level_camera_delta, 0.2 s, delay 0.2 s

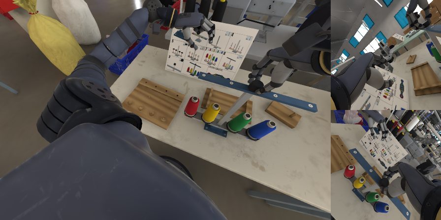R 256 250 225, 0 100 1, 7 -1 100, 24, tips 14 27 124, 24 65 126, 6 65 125, -10 40 59, -21 40 54. L 151 281 477, 60 79 -8, -78 61 13, 44, tips 15 -17 125, 24 -77 125, 6 -76 125, -10 -40 66, -22 -39 60. Base. Head 44 60. Camera 559, 0 87 50, 100 0 0

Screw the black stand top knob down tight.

R500500501501583500485t504515496i498491498m500494498r499501497l500502497 L500500500500500500501t500500500i500500500r500500500l500500500 B500500500 E499500
